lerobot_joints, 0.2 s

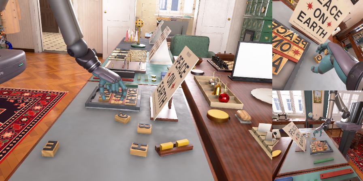R joints 2 44 24 123 43 -38 -34, 507 117 78, 11 -1 -99, 99 -6 11, 59, tips 14 10 124, 24 84 125, 6 84 125, -10 41 65, -21 40 59. Torso joints 728. Base. Camera 624 -710 434, -3 93 -36, 100 5 5
{"j1.pos": 2.2, "j2.pos": 44.1, "j3.pos": 24.2, "j4.pos": 122.7, "j5.pos": 43.0, "j6.pos": -38.2, "j7.pos": -34.4, "grip.pos": 62, "thumb_x.pos": 14.5, "thumb_y.pos": 9.7, "thumb_z.pos": 124.3, "index_x.pos": 23.5, "index_y.pos": 83.7, "index_z.pos": 125.4, "middle_x.pos": 6.3, "middle_y.pos": 84.0, "middle_z.pos": 125.2, "ring_x.pos": -10.2, "ring_y.pos": 40.6, "ring_z.pos": 65.4, "little_x.pos": -21.2, "little_y.pos": 39.6, "little_z.pos": 58.9, "t1.pos": 728.0, "forward.pos": 0.0, "left.pos": 0.0, "turn_left.pos": 0.0}

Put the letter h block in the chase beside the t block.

{"j1.pos": 11.5, "j2.pos": 44.1, "j3.pos": 20.8, "j4.pos": 118.0, "j5.pos": 37.1, "j6.pos": -28.1, "j7.pos": -36.5, "grip.pos": 62, "thumb_x.pos": 14.6, "thumb_y.pos": 10.4, "thumb_z.pos": 124.3, "index_x.pos": 23.5, "index_y.pos": 83.9, "index_z.pos": 125.4, "middle_x.pos": 6.3, "middle_y.pos": 84.2, "middle_z.pos": 125.3, "ring_x.pos": -10.2, "ring_y.pos": 40.0, "ring_z.pos": 65.9, "little_x.pos": -21.2, "little_y.pos": 38.6, "little_z.pos": 59.9, "t1.pos": 728.2, "forward.pos": 0.0, "left.pos": 0.1, "turn_left.pos": 0.0}
